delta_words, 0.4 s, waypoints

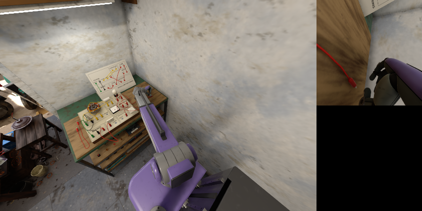R -71 759 808, 67 73 13, -13 -6 99, 7, tips 18 29 104, 18 66 105, 6 36 87, -8 31 78, -18 33 70. Base. Head -42 50. Camera 1673, 0 76 65, 100 0 0

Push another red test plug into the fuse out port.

R down 10 tipaway 0 close 1t499501500i500500500m500500500r500500499l500500501 B500500499
